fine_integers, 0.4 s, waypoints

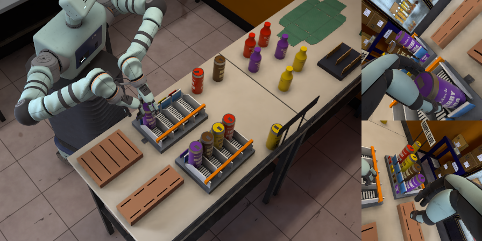R 551 -261 302, 0 0 -100, 93 36 0, 17, tips 10 25 104, 18 54 106, 3 55 105. L 515 -130 160, 1 1 -100, -97 25 -1, 63, tips 13 -1 105, 20 -78 106, 5 -77 106. Base. Camera 1129 -915 1511, -29 49 -82, 86 51 0
55108,-26146,30220,-17790,-25846,21,1697,1022,2472,10450,1823,5389,10559,304,5468,10495,51531,-13002,15969,-19098,24738,94,6330,1299,-123,10487,1988,-7759,10580,506,-7667,10557,0,0,0

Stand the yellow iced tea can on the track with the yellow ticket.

55094,-26289,30247,-17796,-25846,33,1681,1079,2410,10458,1825,5385,10560,345,5514,10439,51500,-12996,24436,-19261,24782,-13,6388,1307,-134,10490,1981,-7753,10583,500,-7620,10558,-1,-1,3
